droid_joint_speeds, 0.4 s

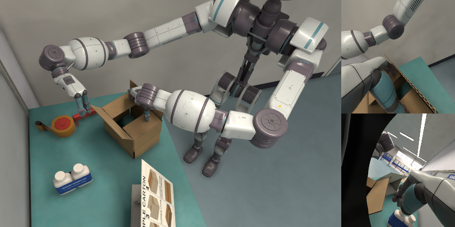R joints 60 40 -16 61 101 -93 -71, 772 -393 280, 12 42 -90, 22 88 43, 0, tips 19 61 145, 34 58 154, 3 62 154. L joints 90 8 -91 84 109 -58 -46, 557 -272 204, -1 -2 -100, 40 92 -2, 119, tips 22 11 152, 30 -131 153, 6 -129 154. Torso joints 564. Base. Camera 1120 205 1137, -54 -29 -79, -60 79 11

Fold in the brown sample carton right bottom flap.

[-0.33, 0.09, 0.12, 0.46, 0.08, 0.07, 0.14, 1.00, 0.000, 0.000, 0.000, 0.000, 0.000, 0.000, 0.000, 0.000, 0.000, 0.00, 0.01, 0.00, 0.01, 0.00, 0.00, 0.01, 0.02, 0.000, 0.000, 0.000, 0.000, 0.000, 0.000, 0.000, 0.000, 0.000, 0.000, 0.000, 0.000, 0.000]
